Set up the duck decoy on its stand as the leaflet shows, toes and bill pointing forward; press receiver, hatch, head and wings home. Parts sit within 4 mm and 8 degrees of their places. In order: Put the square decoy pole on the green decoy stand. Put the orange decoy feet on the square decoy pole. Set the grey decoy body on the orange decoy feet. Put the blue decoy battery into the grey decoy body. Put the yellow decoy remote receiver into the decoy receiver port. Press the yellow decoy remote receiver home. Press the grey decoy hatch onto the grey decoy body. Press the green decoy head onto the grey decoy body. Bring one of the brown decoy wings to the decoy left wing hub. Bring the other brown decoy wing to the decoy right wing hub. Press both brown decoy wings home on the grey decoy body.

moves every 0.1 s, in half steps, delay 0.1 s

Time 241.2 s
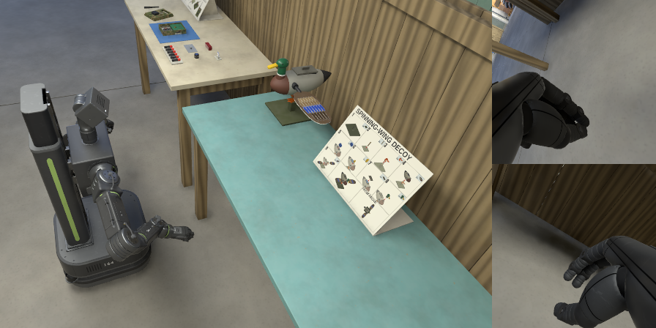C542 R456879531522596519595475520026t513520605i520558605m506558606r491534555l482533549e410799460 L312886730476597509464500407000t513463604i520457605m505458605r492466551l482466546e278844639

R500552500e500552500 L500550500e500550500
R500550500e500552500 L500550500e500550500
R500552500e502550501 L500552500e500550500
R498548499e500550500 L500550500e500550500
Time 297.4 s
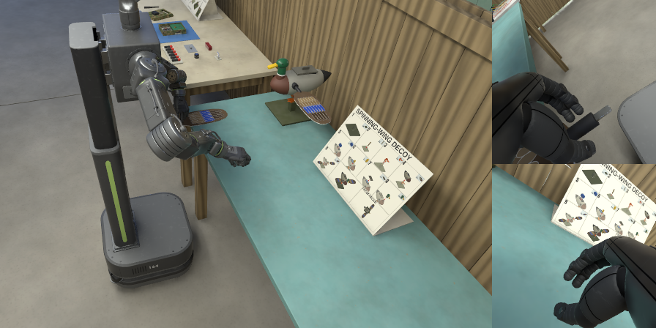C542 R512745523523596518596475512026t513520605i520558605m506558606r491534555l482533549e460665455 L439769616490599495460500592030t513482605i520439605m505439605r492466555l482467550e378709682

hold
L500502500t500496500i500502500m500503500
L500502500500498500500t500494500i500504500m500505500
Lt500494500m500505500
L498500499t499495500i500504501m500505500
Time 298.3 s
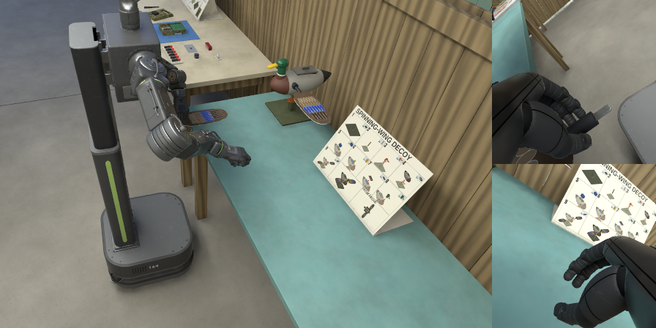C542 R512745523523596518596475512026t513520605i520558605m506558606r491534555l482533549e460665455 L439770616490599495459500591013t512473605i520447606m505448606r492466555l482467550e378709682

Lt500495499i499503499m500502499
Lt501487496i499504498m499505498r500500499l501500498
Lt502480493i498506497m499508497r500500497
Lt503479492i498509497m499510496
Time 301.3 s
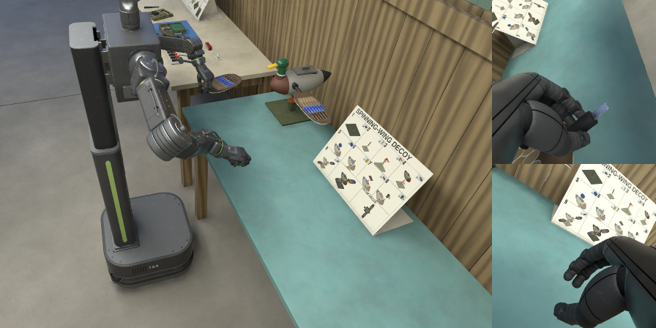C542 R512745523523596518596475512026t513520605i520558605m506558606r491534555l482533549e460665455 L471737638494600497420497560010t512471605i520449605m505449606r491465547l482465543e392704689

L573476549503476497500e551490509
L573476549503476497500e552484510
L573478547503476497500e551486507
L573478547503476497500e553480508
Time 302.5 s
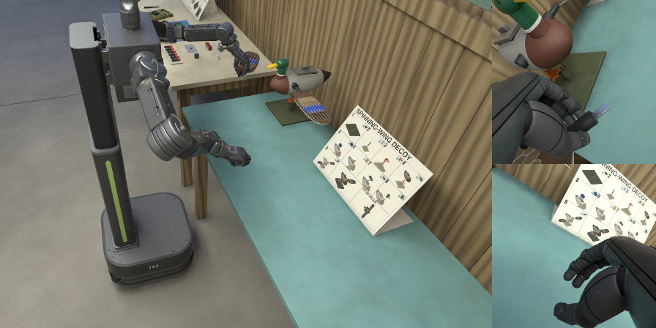C542 R512745523523596518596475512026t513520605i520558605m506558606r491534555l482533549e460665455 L513726664496600500402496519010t512471605i521449605m505449606r491465547l482465543e422697689

L578484542503474497500e561476485
L578484542503472497500
L578486541506472496500
L580488537506470496500
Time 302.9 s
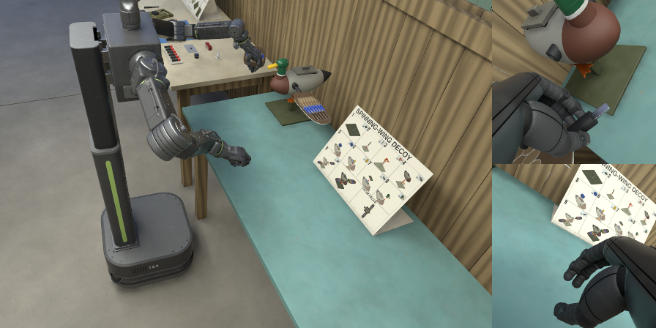C542 R512745523523596518596475512026t513520605i520558605m506558606r491534555l482533549e460665455 L528723672496600500400496502010t512471605i521449605m505449606r491465547l482465543e433693686

L581488535506468496500
L582490531506466496500
L576492526506464496500
L568494519505466498500
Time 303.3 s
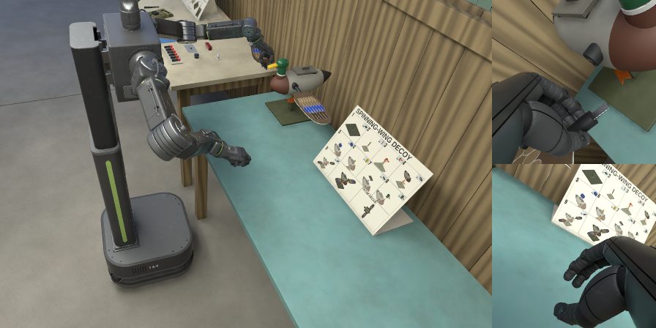C542 R512745523523596518596475512026t513520605i520558605m506558606r491534555l482533549e460665455 L543721678497600502402498481010t512471605i521449605m505449606r491465547l482465543e447689678

L560498508505470498500
L552502501505474498500
L538504493505482498500
L523504486505490498500
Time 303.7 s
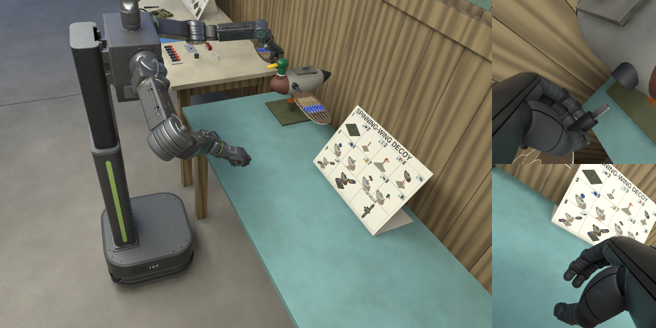C542 R512746523523596518596475512026t513520605i520558605m506558606r491534555l482533549e460665455 L553721679497600503407498465010t512471605i521449605m505449606r491465547l482465543e457684669

L512504488
L505502493501498498500
hold
hold
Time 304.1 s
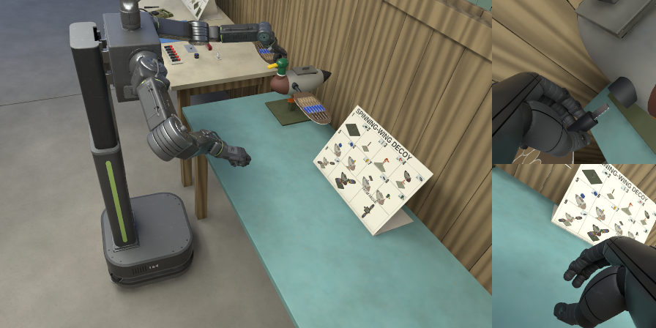C542 R512745523523596518596475512026t513520605i520558605m506558606r491534555l482533549e460665455 L555722677497600504407499463010t512471605i521449605m505449606r491465547l482465543e459684666

Lt503481493m499511494r500499500
hold
hold
hold
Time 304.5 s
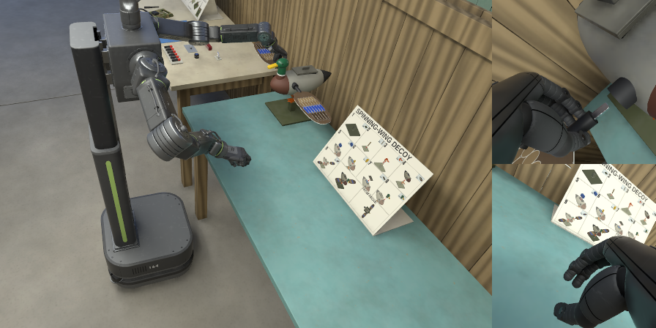C542 R512746523523596518596475512026t513520605i520558605m506558606r491534555l482533549e460665455 L555722677498600504407499463010t513472605i520449605m505449605r491464547l482465543e459684666

hold
L495498502
hold
hold
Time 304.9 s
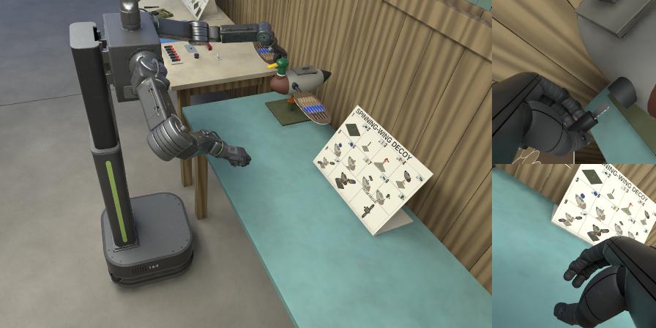C542 R512746523523596518596475512026t513520605i520558605m506558606r491534555l482533549e460665455 L555722677498600504407499463010t513472605i520449605m505449605r491464547l482465543e459684667

L496498500
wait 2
L496500498497500497500
L497502497494500493500
L498502495
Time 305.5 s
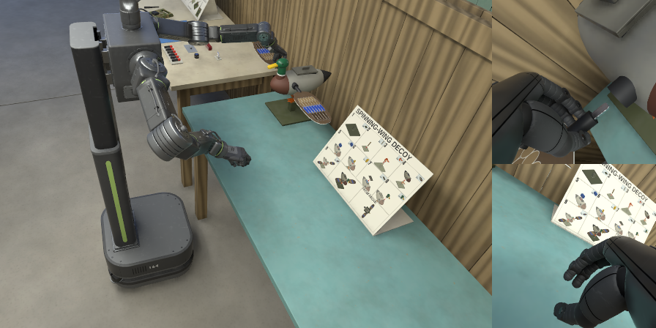C542 R512746523523596518596475512026t513520605i520558605m506558606r491534555l482533549e460665455 L555722677499600503407500463010t513472605i520449605m505449605r491464547l482465543e458685667

L499502493497500497500
L501500492
L502498490
L502498490
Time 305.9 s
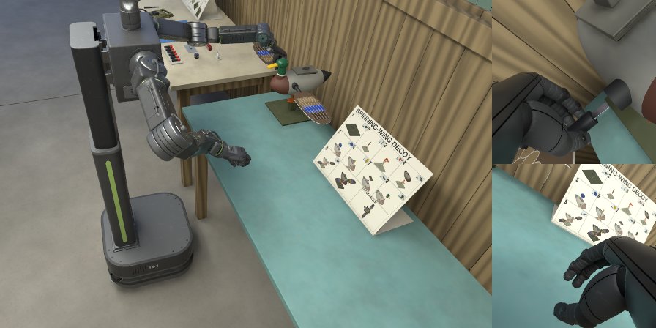C542 R512745523523596518596475512026t513520605i520558605m506558606r491534555l482533549e460665455 L555723676501600502407501463010t513472605i520449605m505449605r491464547l482465543e458686667

L500498491
L500498491
L500498491
hold
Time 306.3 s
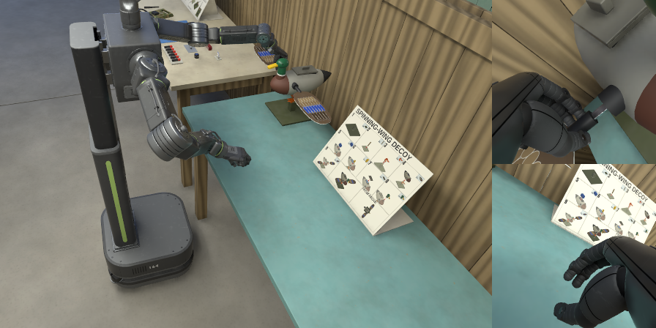C542 R512745523523596518596475512026t513520605i520558605m506558606r491534555l482533549e460665455 L556723674501600502407501463010t513472605i520449605m505449605r491464547l482465543e458686666

hold
hold
hold
hold
hold
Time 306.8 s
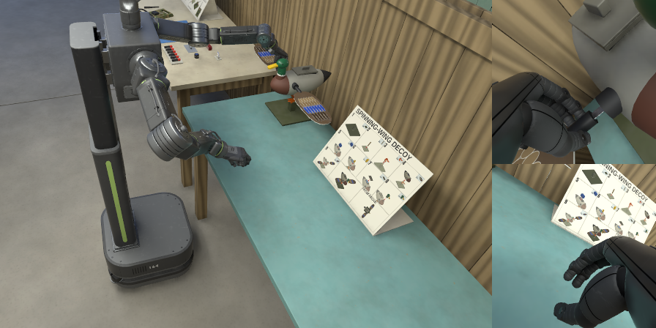C542 R512746523523596518596475512026t513520605i520558605m506558606r491534555l482533549e460665455 L556723673501600502407501463010t513472605i520449605m505449605r491464547l482465543e459686666

hold
L499498497496500498500
L501498492493500497500
L503500488491500496500
L501498487491500496500
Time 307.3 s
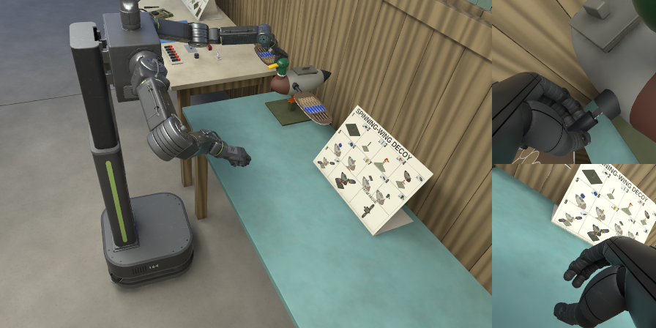C542 R512746523523596518596475512026t513520605i520558605m506558606r491534555l482533549e460665455 L557723672502600498407501463010t513472605i520449605m505449605r491464547l482465543e459686665

L499498493493500497500
hold
hold
hold
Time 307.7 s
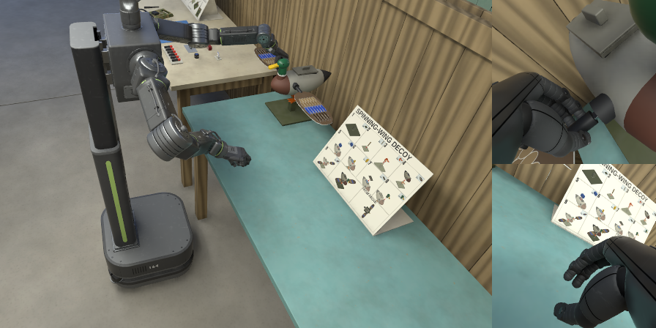C542 R512746523523596518596475512026t513520605i520558605m506558606r491534555l482533549e460665455 L557723671503600495407501463010t513472605i520449605m505449605r491464547l482465543e458686665

L498498499t501485495i498508497m500508496
Lt500495499i499503499m500503499
Lt500501500i500499500m500499500
L496498498t500501500m500499500
Lt500501500i500498500m500498500
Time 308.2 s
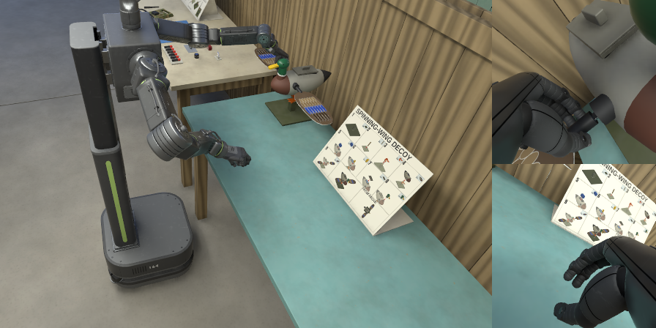C542 R512745523523596518596475512026t513520605i520558605m506558606r491534555l482533549e460665455 L557723671503600495407501463014t512474605i520447606m505448606r491464547l482465543e459686665

Lt500502500i500498500m500498500
Lt501506500i500494500m500495500r500501501l500500501
Li500494500m500494500r500500503l501502502
Li500496500m500496500r500501503l500502504
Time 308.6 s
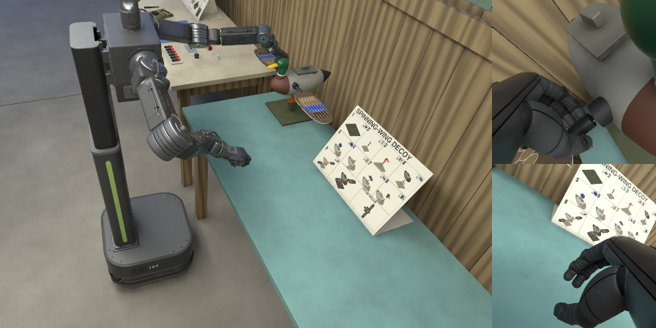C542 R512746523523596518596475512026t513520605i520558605m506558606r491534555l482533549e460665455 L557723670503600495407501463023t513478605i520442606m505443606r491465548l482466544e459686665

Lr500501506l500501503
Ll500500502
Lr500501504l501500501
Lr500500502l501500501
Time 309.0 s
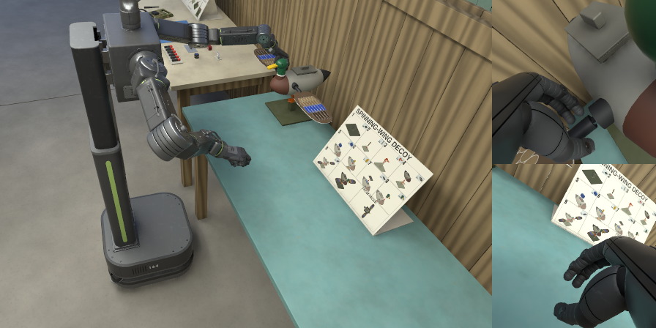C542 R512746523523596518596475512026t513520605i520558605m506558606r491534555l482533549e460665455 L557723670503600495407501463026t513480605i520441606m505441606r491466554l482467547e459686665

Ll500500501
R508498506t500498500i500502500m500502500 L494490508t499502500i500498500m500498500r500500501l500500501
R528494512 L489474519l500500501
R550490522498498499500i500502500 L485452535l500500501
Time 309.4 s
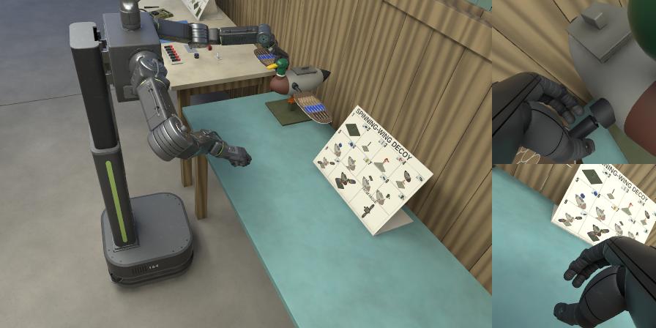C542 R514745524523596518596475513028t512519605i520559605m506560606r491534555l482533549e461665455 L557721672503600495407501463029t513481605i520440606m505440606r492466555l482467548e458686666

R569486528499496497500 L478436550l500500501
R584484532497494497500 L472428564501500498500l500500501
R596480535498494495500 L463430580502498494500l501500501e471474551
R604476536496494494500 L454440591506498492500e457482558
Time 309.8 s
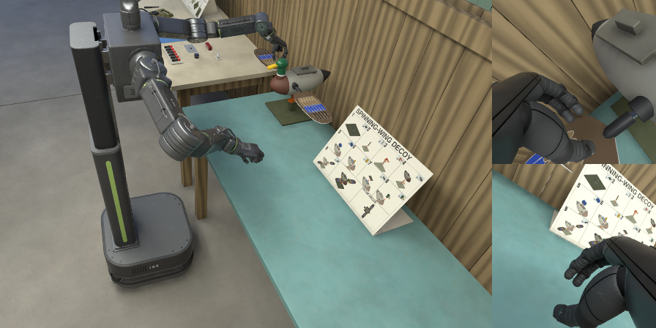C542 R529743529523596517595474516030t512518604i520560605m506560606r491534555l482533549e469668459 L553709682505600496407503462030t512482605i520439606m505440606r492466555l482467549e455682673

R609474536496492494500 L447456601507498488500
R609474536495492496500 L443470606507500488500
R609474536496494494500e569496552 L442484608507500488500
R609474536496494494500e567496555 L440496607507498488500
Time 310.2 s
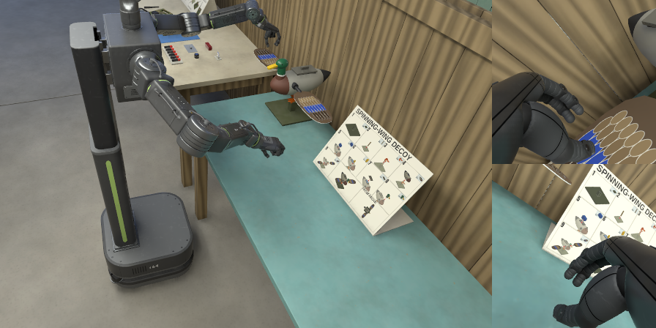C542 R549739536525595516594472521030t512518604i520560605m506560606r491534555l482533549e480669467 L543703701512599501408512462030t512482605i520439606m505440606r492466555l482467550e444681684

R610474537496494494500e566494559 L440508607507498488500
R610476537496492494500e565494565 L441520605507498488500
R610478539496492494500 L442532603507498488500
R608480538496494494500 L444546598508498486500
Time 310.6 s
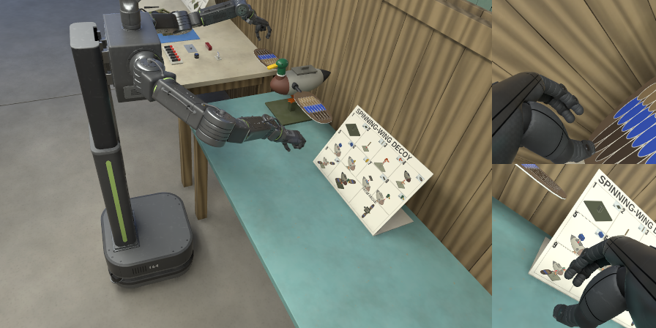C542 R569735543527595515592470526030t512518604i520560605m506560606r491534555l482533549e492667478 L533706721520598505410520462030t512482605i520439606m505440606r492466555l482467550e433684690

R606482542496494494500 L447564588508498486500
R605486545496492494500 L454582570508498486500
R599492547494490493500 L466596548508498486500
R588498549494492493500 L480598526507498490500
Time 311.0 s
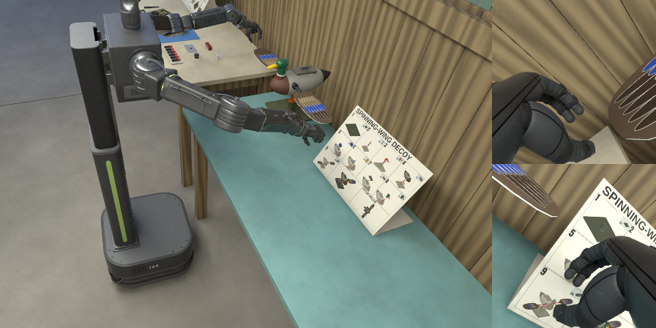C542 R589733551528595515589468532030t512518604i520560605m506560606r491534555l482533549e503666495 L526720734528595510412530462030t512482605i520439606m505440606r492466555l482467550e424690692

R571506548494492493500 L490592509505498493500
R548514545496494494500 L496576494504500495500
R525518537498496495500 L498560488
R509518526 L498540488
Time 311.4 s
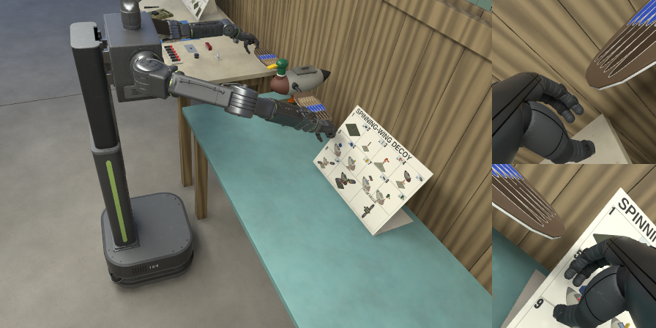C542 R599735560530594514587467536030t512518604i520560605m506560606r491534555l482533549e508668511 L525735735531594513414534463030t512482605i520439606m505440606r492466555l482467550e423696689

R501512513499498497500
L498506495
R497502501
hold
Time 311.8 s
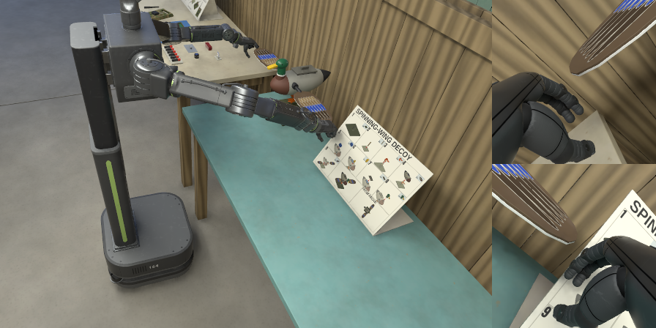C542 R600737562531594514586466537030t512518604i520560605m506560606r491534555l482533549e508670514 L525738735531594513414534463030t512482605i520439606m505440606r492466555l482467550e424697689

hold
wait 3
R493500497 L499496497
R493500495 L500496496
hold
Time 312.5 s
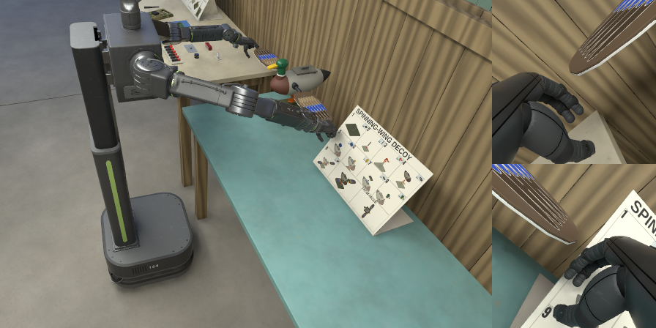C542 R600737562531594513586466537030t512518604i520560605m506560606r491534555l482533549e508670513 L525738735531594513414534463030t512482605i520439606m505440606r492466555l482467550e424697689

R494498498 L498496495
hold
hold
hold
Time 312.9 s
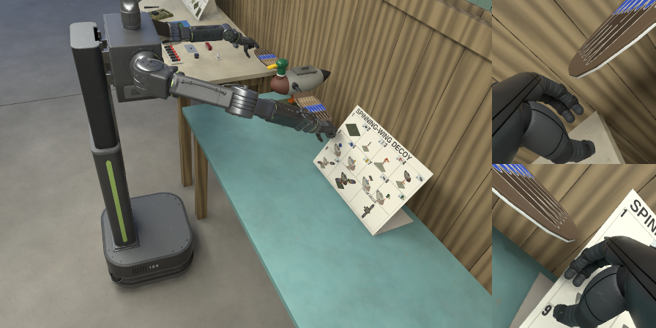C542 R599737561531594514586466537030t512518604i520560605m506560606r491534555l482533549e508670513 L525737734531594513414534463030t512482605i520439606m505440606r492466555l482467550e424697689

R493498510 L505498489
R490500522 L511496479503498499500e511498496
R489500526 L513496475
R489500521501502498500 L510496478
R490500513 L505498483500500500500
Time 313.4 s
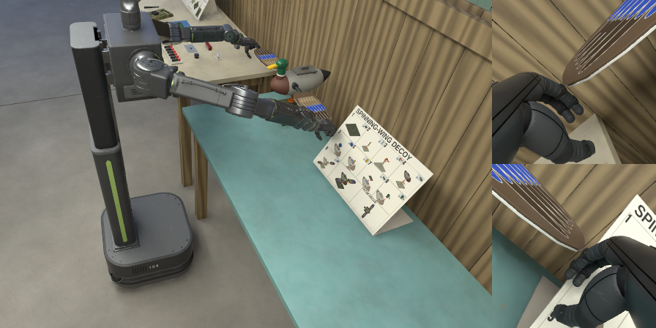C542 R599737565531594514586466537030t512518604i520560605m506560606r491534555l482533549e508671514 L527737731532594514414535462030t512482605i520439606m505440606r492466555l482467550e424697688

R492498508 L501498487
R494494504 L500494491
R492490503e503484508 L497490492
R493486501e504484506 L497486492
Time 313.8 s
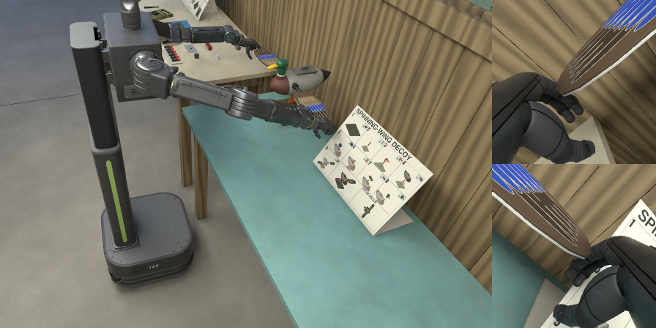C542 R598737567532594513586465536030t512518604i520560605m506560606r491534555l482533549e508671513 L528737730532594514414535462030t512482605i520439606m505440606r492466555l482467550e424697688

R492486503e504486506 L495486491i500501500
R492492503e502494505 L497490492
R492494508e501498507 L500494489
R492496509e501502507 L503498488
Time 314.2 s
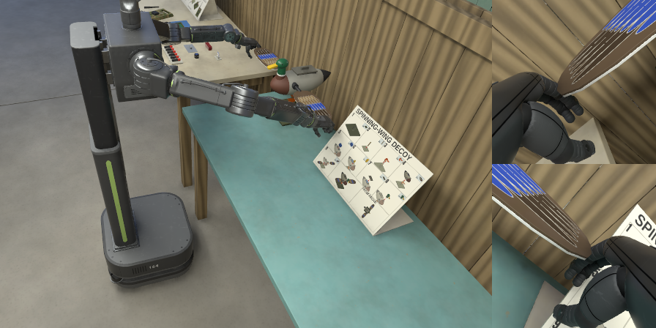C542 R597735567532594514586465536030t512518604i520560605m506560606r491534555l482533549e508669513 L528735729532594514414535462030t512482605i520440606m505440606r492466555l482467550e423698688

R492498514e500506509 L504498486t500500499
R489500515 L503498484
R489498515 L504498482i502499500
R489498515498496499500 Li502499499
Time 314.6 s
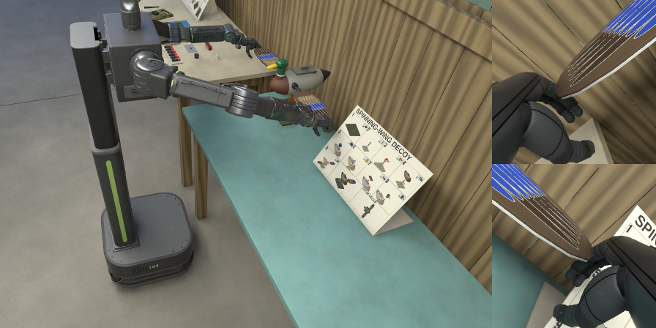C542 R597735568532594514587465535030t512518604i518560605m506560606r491534555l482533549e508670513 L528735728532594513415534461029t512482604i518440605m505440606r492466555l482467550e423698688

hold
hold
L506498487i503499500
hold
Rt500498500i503503499m500503500 Lt500504501i504496501m500496500
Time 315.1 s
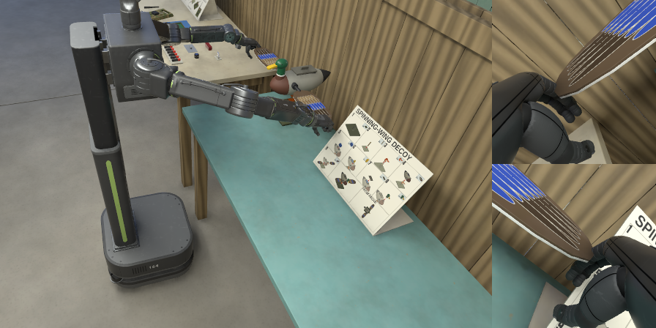C542 R597735568531594515587465535030t512518604i518560605m506560606r491534555l482533549e508670513 L528735728532594513415534460030t512482604i518439604m505440606r492466555l482467550e423698688

R495500507t500492500i505509499m500508500 L501498492t500509501i505489501m500491500
R497500501t500487500i506517499m500513500 L499498497t500514500i506482500m500486500
R499498497t500487500i506519499m500512500 L497498501t500512500i506483499
R500496491i505515499 L495496507i505487498
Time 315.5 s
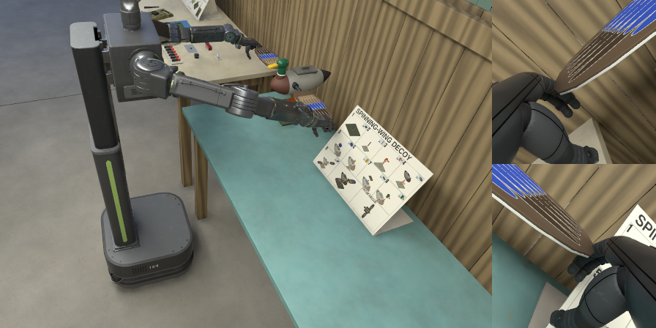C542 R597735568531594515587465535054t512507605i521575605m506572606r491534555l482533549e508669513 L528735728532594513415534461056t512494605i521423605m505427606r492466555l482467550e423698688

R499494482i503509499 L486492511
R496490470 L477488518
R487482451i499499501 L456482522i499502501
R471474435i497494502 L436474522i496506502
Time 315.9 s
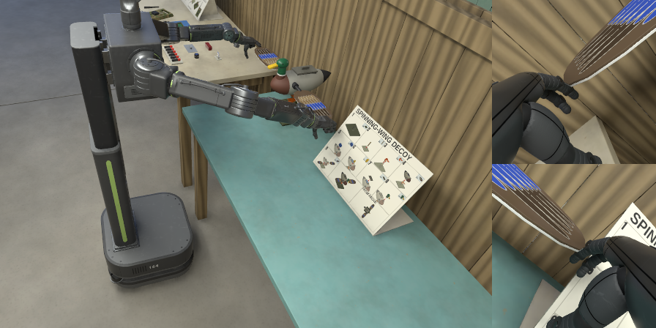C542 R597734563532594514586465537064t512503605i524584604m506575606r491534555l482533549e507668509 L524734732532594514414535462064t512497605i524417604m505425606r492466555l482467550e420697690

R452464425i496492502 L414464517i496507502
R434456421 L399454506
R422454425i499497500e451464396 L394452493i499503500
R416456433 L396454483
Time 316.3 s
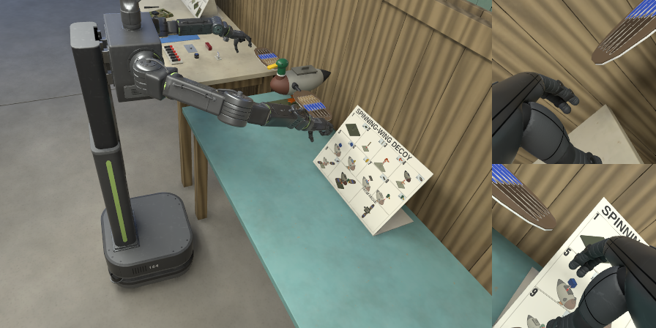C542 R587726550533594513586465537060t512503605i520576606m506575606r491534555l482533549e500663490 L508727733532594515414535462061t512497605i520424606m505425606r492466555l482467550e402692696

R423466447 L411462479
R436476461 L431472479
R461486479 L459484484
hold
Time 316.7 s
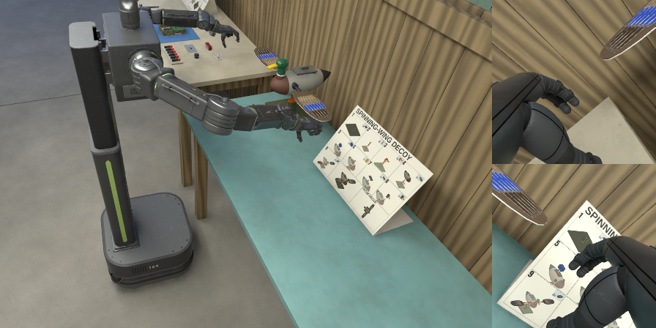C542 R575721542533594514586465537060t512503605i520576606m506575606r491534555l482533549e492660477 L494721730532594515414535463060t512497605i520424606m505425606r492466555l482467550e387682699

hold
hold
hold
hold
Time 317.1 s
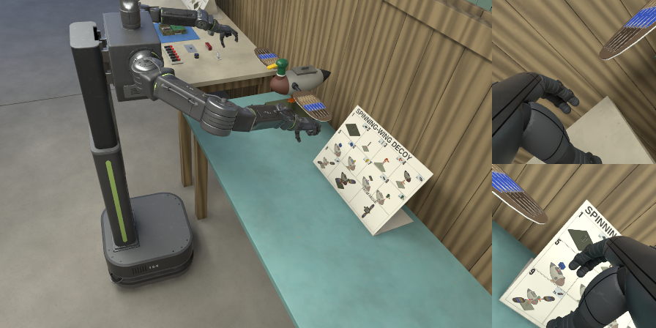C542 R575721542532594514586465537060t512503605i520576606m506575606r491534555l482533549e492660477 L494721730531594514414535462060t512497605i520424606m505425606r492466555l482467550e387681699

hold
hold
hold
hold
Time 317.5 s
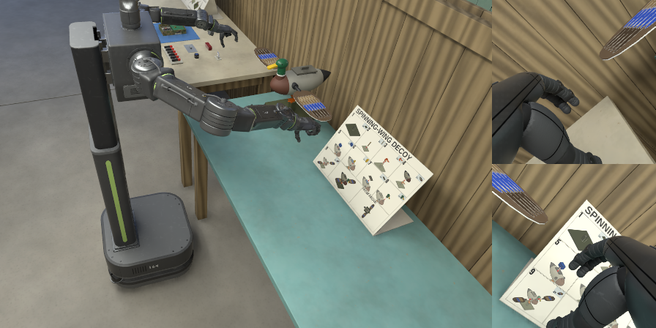C542 R575721542532594514586465537060t512503605i520576606m506575606r491534555l482533549e492660477 L494721730532594514414535462060t512497605i520424606m505425606r492466555l482467550e387681699

hold
L496498498
hold
hold
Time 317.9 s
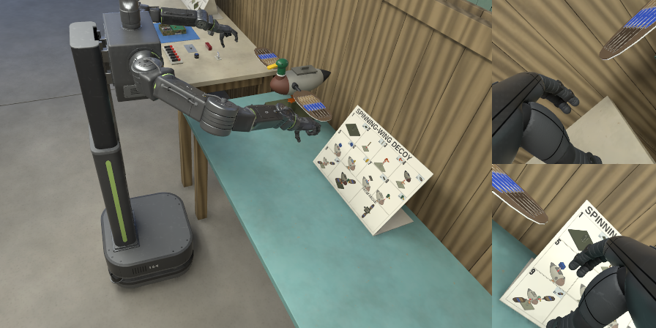C542 R575721542532594514586465537060t512503605i520576606m506575606r491534555l482533549e492660477 L494721730532594514414535462060t512497605i520424606m505425606r492466555l482467550e387681699

hold
hold
hold
hold
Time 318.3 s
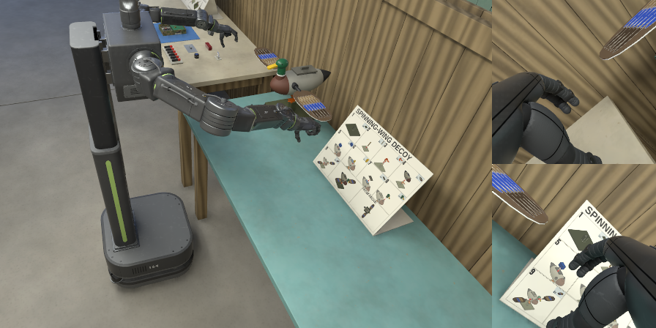C542 R575721542532594514586465537060t512503605i520576606m506575606r491534555l482533549e492660477 L494721730532594514414535462060t512497605i520424606m505425606r492466555l482467550e387681699

done
